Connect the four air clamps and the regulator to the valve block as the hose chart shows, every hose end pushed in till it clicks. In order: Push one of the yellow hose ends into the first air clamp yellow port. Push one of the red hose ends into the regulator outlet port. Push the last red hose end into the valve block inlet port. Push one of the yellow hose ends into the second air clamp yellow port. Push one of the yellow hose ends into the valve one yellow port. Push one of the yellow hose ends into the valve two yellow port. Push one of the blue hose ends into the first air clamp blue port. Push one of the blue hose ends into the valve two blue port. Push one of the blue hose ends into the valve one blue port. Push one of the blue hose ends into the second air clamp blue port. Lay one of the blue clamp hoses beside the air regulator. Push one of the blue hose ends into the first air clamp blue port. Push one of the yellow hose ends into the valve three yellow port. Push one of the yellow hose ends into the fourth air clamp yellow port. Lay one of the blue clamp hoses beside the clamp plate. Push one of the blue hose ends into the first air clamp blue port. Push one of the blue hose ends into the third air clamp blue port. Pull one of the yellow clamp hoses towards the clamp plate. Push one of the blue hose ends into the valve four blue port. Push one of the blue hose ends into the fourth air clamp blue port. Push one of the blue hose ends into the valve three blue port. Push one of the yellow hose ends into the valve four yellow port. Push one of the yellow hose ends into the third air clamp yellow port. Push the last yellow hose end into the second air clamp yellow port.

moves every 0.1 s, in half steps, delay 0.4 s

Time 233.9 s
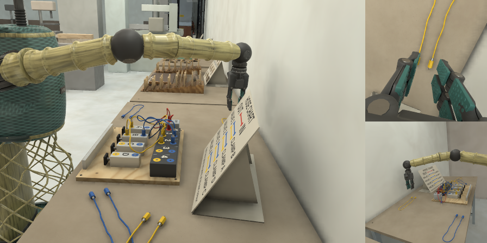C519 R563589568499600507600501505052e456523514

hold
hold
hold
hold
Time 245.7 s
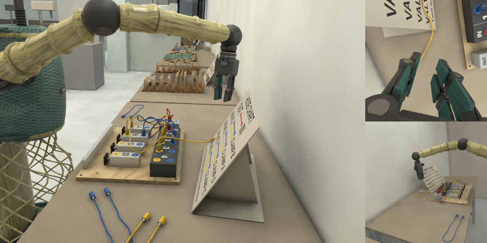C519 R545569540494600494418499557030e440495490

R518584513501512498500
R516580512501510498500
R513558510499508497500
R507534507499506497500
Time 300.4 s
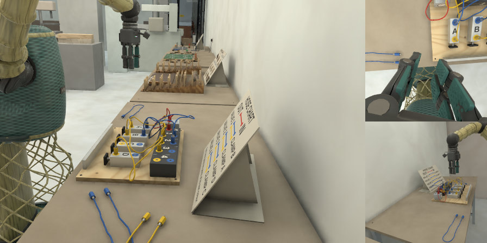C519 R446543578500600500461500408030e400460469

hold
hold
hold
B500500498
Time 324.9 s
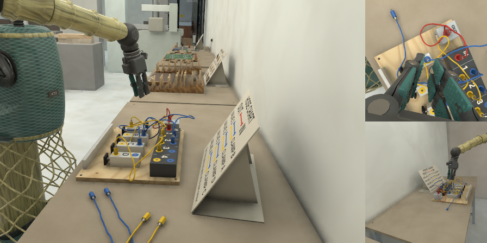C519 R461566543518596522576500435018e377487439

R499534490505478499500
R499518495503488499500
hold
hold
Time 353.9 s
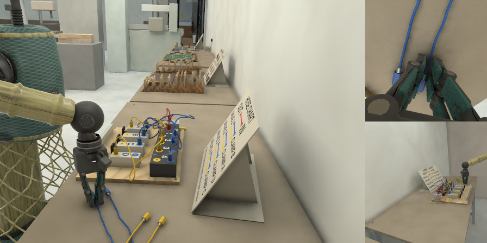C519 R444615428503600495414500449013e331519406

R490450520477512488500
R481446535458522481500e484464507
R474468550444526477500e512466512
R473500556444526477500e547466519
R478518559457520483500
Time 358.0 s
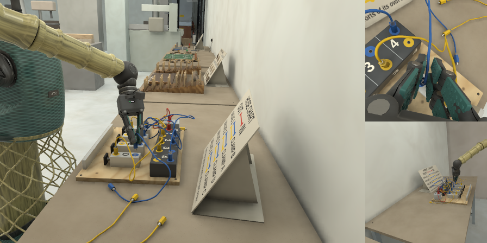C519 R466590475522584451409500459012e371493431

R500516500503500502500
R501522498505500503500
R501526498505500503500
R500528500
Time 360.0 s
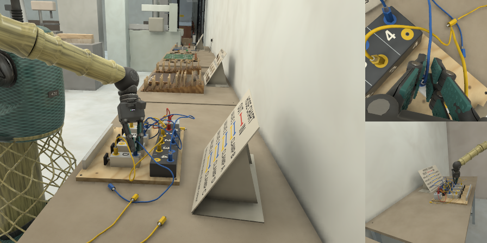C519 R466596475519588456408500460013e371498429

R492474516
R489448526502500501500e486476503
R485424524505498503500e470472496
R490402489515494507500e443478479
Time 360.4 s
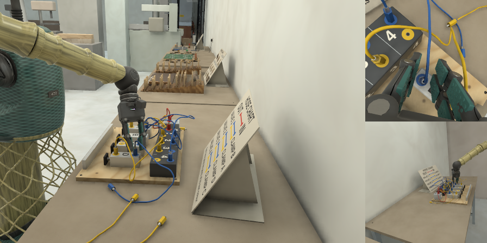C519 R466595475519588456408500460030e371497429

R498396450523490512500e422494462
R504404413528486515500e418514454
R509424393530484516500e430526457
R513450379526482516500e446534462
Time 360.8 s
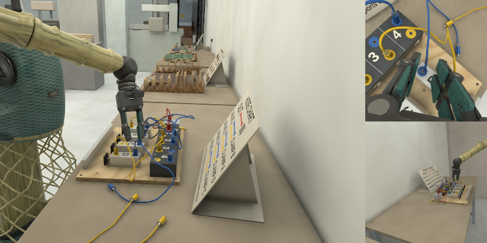C519 R464585479519589458409500459030e367493429

R511478371521480515500e462542467
R509510374518482513500e477546472
R506534387514484511500e489546477
R506562422507490507500
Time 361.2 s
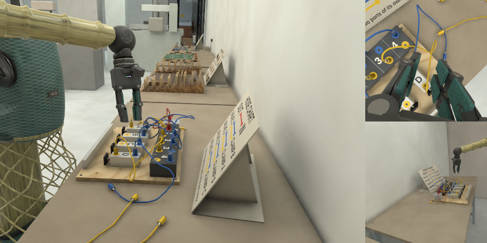C519 R464565463513597478413500450030e351494421

R504582458503494502500
R502590482500496500500e505536489
R499590490e506536490
R500590493498498499500e510536492
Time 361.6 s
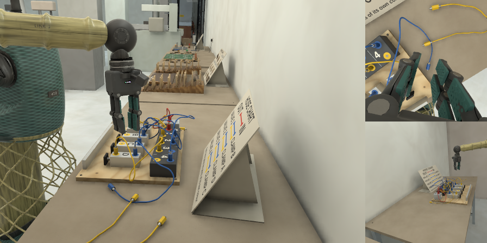C519 R466565437505600494421500439030e346504415

R499586497500498500524e507532493
R488572512e500526493
R473556528e485516491
R461534544e477508491
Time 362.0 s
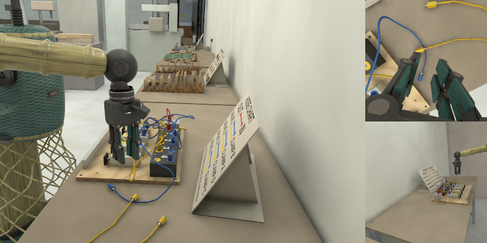C519 R467584430504600496423500436030e347511412

R457518551e475504492
R464508544500498500500
R476504528
R488502512
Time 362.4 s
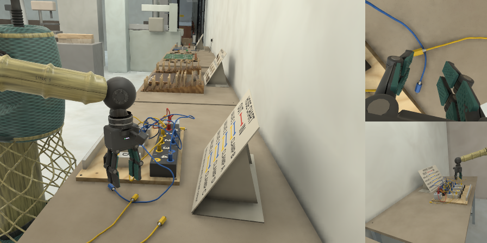C519 R464600432504600496424500436054e347517410

hold
hold
hold
R499510502500500500476
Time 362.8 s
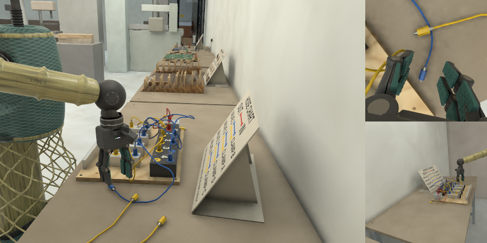C519 R457603440504600495424500435054e342517409

R500522500
R500534500
R501540498
R500534500e505520496
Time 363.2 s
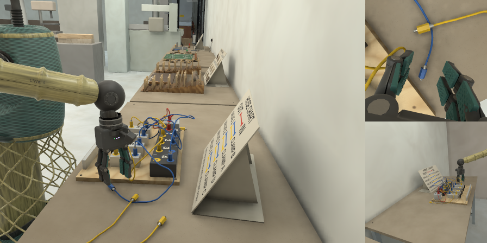C519 R456603441504600496424500435054e342517409

R500524500e502514497
R499516502e503508499
R499512502
hold
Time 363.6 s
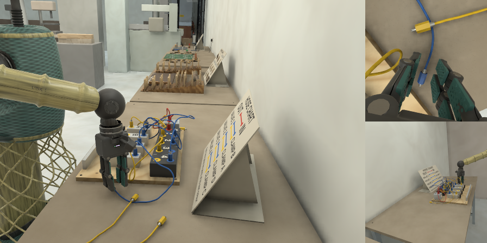C519 R456610440504600496424500435030e343519409

hold
R500500500500502500490
R501500503500502500477
hold
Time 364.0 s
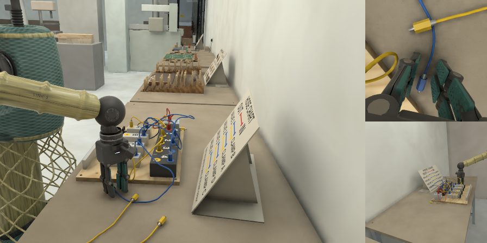C519 R456614440504600496424500435030e344522409

hold
R500498500
hold
hold
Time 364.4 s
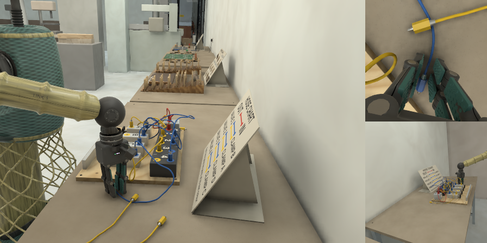C519 R456615440504600496424500435013e344522409

hold
hold
R499486502
R499466502
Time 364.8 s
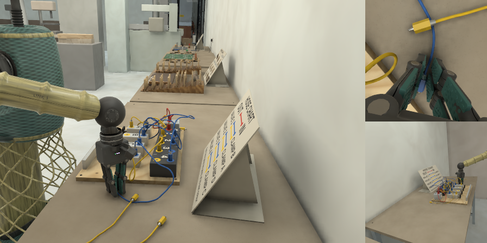C519 R456614440504600496424500436013e344522409

R502430504497496498500
R506396506495492497500e484466504
R509374508495490497500e482460506
R514370508493490496500e489456510
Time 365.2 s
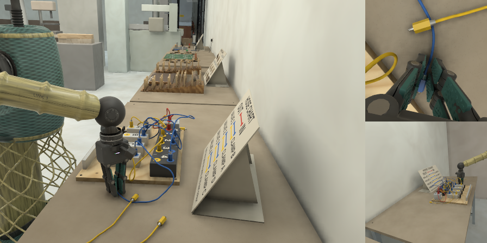C519 R456613440504600496424500436013e343520409

R536374515491482492500e508452517
R559388522488474488500e528452524
R589412531486466484500e548458529
R610436539486458480500e563474531
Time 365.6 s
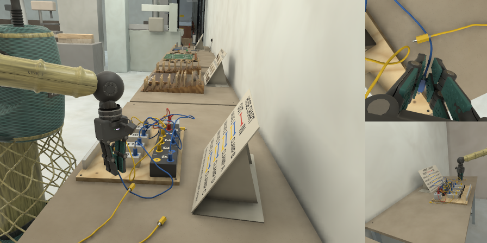C519 R457594441507600493427500432013e340514409

R620458545486454477500e567486529
R619478551488454474500e564500525
R610506565491456473500e560514520
R601528576493456473500e557524518
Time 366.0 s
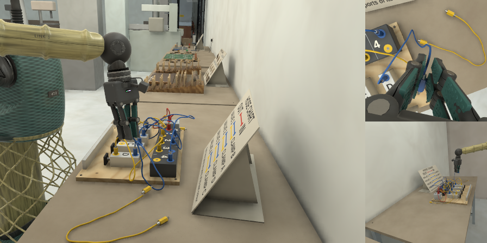C519 R469570445517598488441500420013e346504414

R591550581495458474500e554532515
R579562581498464476500e551540512
R560574570501470479500e544546508
R544582555500476484500e537550504
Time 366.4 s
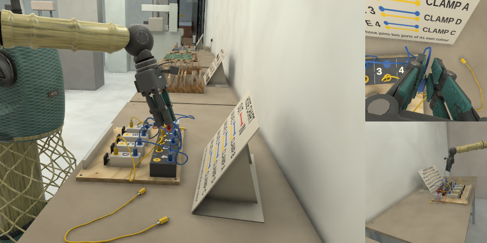C519 R494564456537592488470500405013e361503421

R525586536501486491500e529546502
R509586527500492496500e521538501
R487570518e501526494
R469546509501498498500e485518486
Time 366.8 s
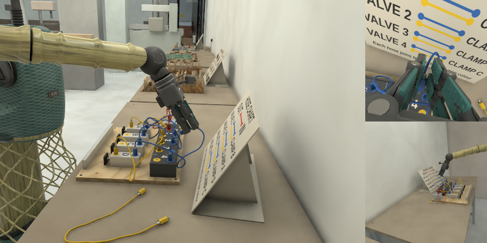C519 R511577473553585498497500400013e373511424

R461514502e474506482
R462496500
R467484501
R465484500
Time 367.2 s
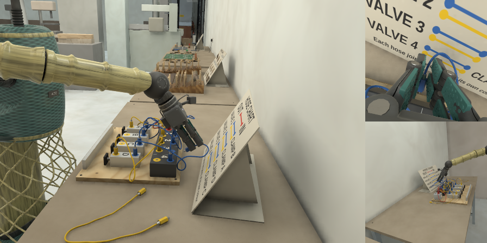C519 R514594479556583502504500400013e377518424

R471486498500500507500
R482488498
R492486502
R491478504
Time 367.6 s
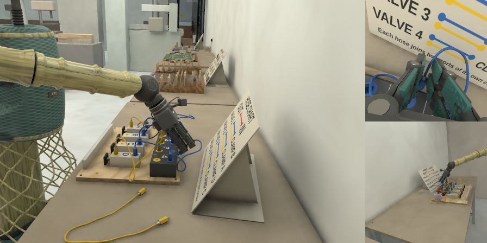C519 R506594479558581503505500400014e370518420

R482472510
R480472518e489488498
R484486518e492496498
R492494514
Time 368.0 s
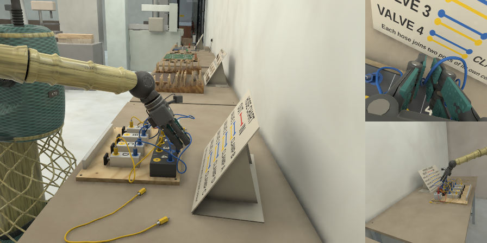C519 R504591479557582503505500400012e368516420

R495498509
hold
hold
hold
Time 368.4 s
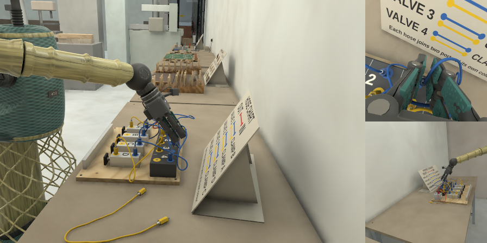C519 R500587481556583503505500400012e367514420

R498498499
R498500499499500502500
R497508501499500509500
R499516502500500516500
R499518502499500513500
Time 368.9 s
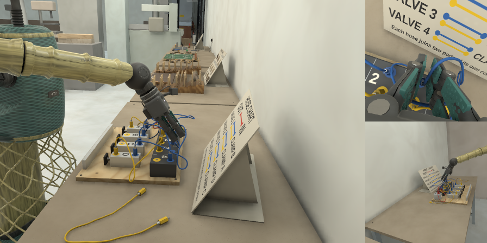C519 R499587482555583503505500400012e367514420

R500516500499500509500
R498514499
R500514500
R501516503499500502500
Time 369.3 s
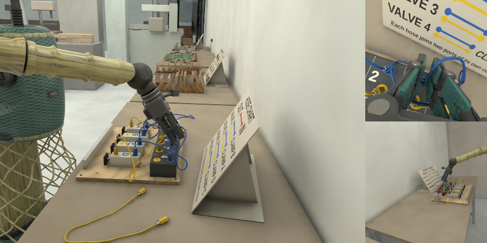C519 R499588482550586503505500400012e369513421

R502522504500500504500e512512503
R503528502500500507500e514514504
R500528500e507514500
R496524500501500491500
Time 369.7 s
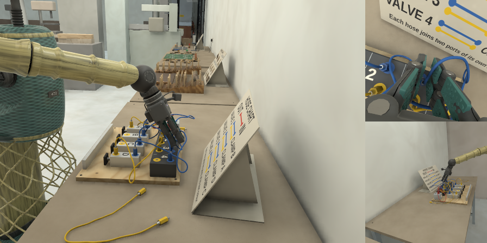C519 R499591482547588502505500400012e370514422

R493514500502500485500
R495506501501500494500
R499502502501500505500
R499498502499500509500
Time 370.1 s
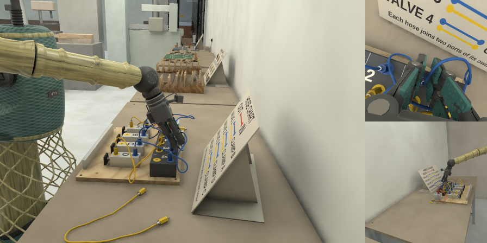C519 R500593482545589502505500400012e372515423

R499494502
R497492501
hold
hold
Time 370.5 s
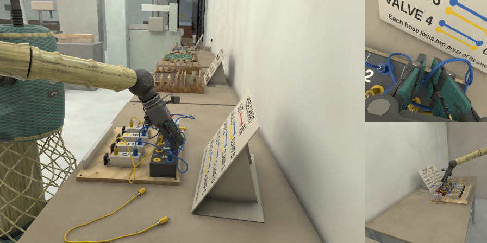C519 R499594482549587502505500400012e370515421

R496492502499500502513
hold
hold
hold
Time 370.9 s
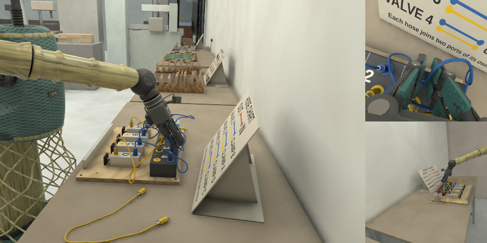C519 R499594482548588502505500400012e371515421

R500496500
R496484502
R491464504
R485444502e480482495
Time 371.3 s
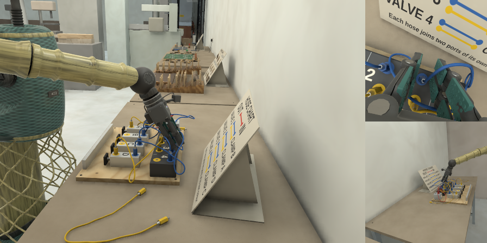C519 R499592482548588502505500400025e370514422

R482430498501500503503e475478494
R480424495500500507503e479472499
R483422494498500511500e487466506
R485434493498500511497
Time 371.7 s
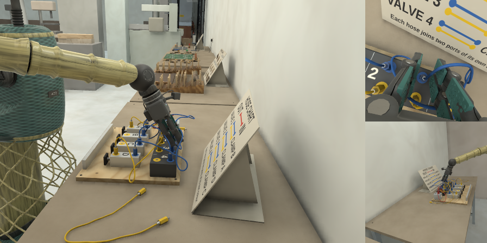C519 R498589483548588502505500400025e369512422

R490450496499500509500
R494470499
R497492501
hold
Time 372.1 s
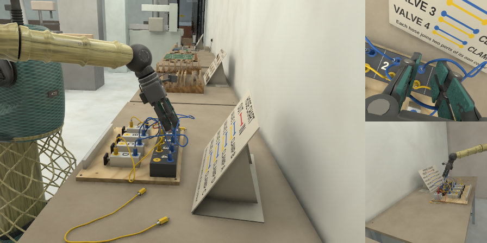C519 R494574481544590502505500400028e365507421

hold
hold
hold
hold
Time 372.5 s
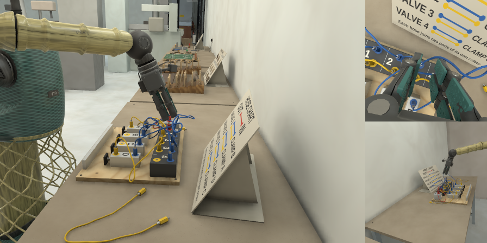C519 R492567481541591502505500400025e364504422

hold
hold
hold
R501490491499506502505
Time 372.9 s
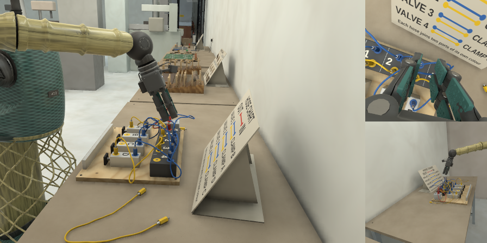C519 R493568480540591502505500400025e364504422

R503480476500516504500
R506476445501536510500e504484509
R507478415502554515500e511482513
R506480403503564518500e514480516
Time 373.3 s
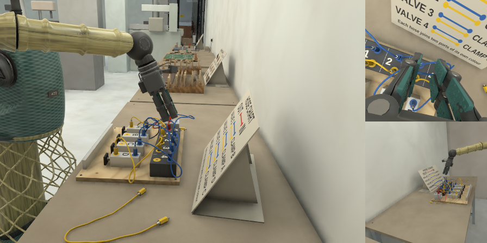C519 R493568480540591502505500400025e364504422

R502484405506568518500e516482517
R497492414507572516500e515488514
R493496419508572514500e513492513
R486498423507572511500e507494507
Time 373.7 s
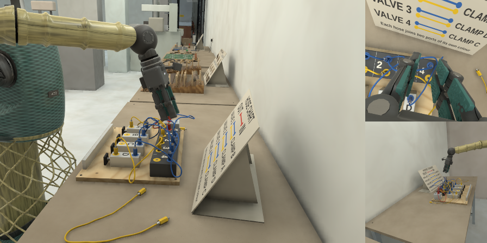C519 R494564469533594494480501402030e365501424

R480500429508570510500e499498502
R469500436507570507500e489498495
R461500441507572504500e478498489
R449500445508572502500e465496484
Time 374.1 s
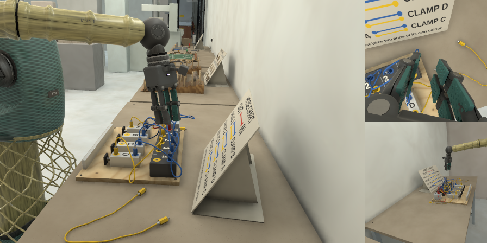C519 R493562450516598487434501425030e368498427

R439502454508570502500e455500477
R432514458506570501500e447504472
R431528463504568500500e442506472
R441556473503558499500e451518472
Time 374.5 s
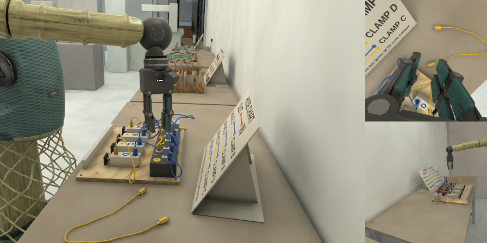C519 R487562435504599488405500469030e365498426

R454578486503542499500e464526475
R468588495502528501500e478530479
R475588499502520501500e487530483
R477590503500516500500e492530486
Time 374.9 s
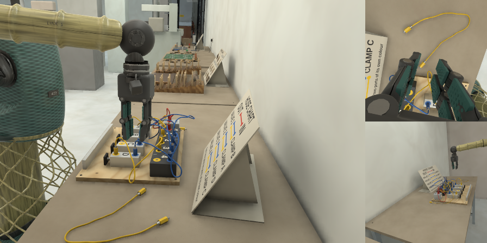C519 R473565425499600493402500521030e354498420

R481586505500514500524e496530488
R497576517500510500500e512524496
R517558529500508500500e530518504
R536536545
